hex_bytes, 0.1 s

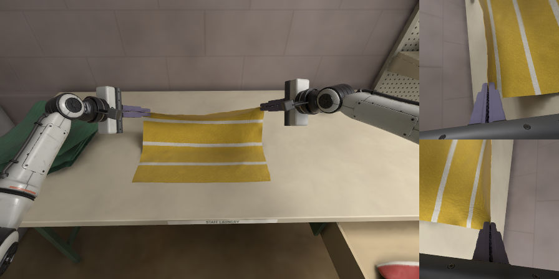R 194 371 621, -39 53 75, -2 -82 58, 2. L -222 381 601, 44 51 74, 1 82 -57, 2. Base. Head 0 40. Camera 1337, 0 64 77, 100 0 0

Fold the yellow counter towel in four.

83D7C4795823801810F828168357A27E97FB7DFF7F800800800800800
